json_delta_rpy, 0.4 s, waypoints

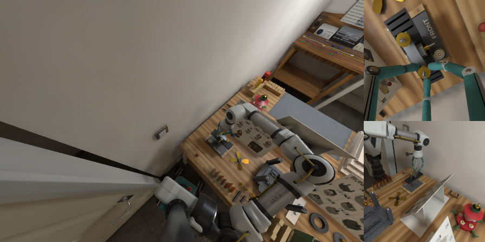R 531 -23 165, 0 0 -100, -26 96 0, 23, tips 0 -18 198, 15 6 199, -13 14 200. Base. Camera 85 30 1023, 39 26 -88, 54 -84 0

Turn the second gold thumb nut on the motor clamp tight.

{"arm": {"position": {"x": 1.2, "y": 0.2, "z": 0.0}, "rotation": {"roll": 0.0, "pitch": -0.1, "yaw": 0.0}, "grip": 0.20, "thumb": {"thumb_x": 0.0, "thumb_y": -4.0, "thumb_z": 0.5}, "index": {"index_x": 6.7, "index_y": 7.0, "index_z": -0.3}, "middle": {"middle_x": -7.7, "middle_y": -1.1, "middle_z": -0.2}}, "base": {"forward": 0.2, "left": -0.1, "turn_left": 0.0}}
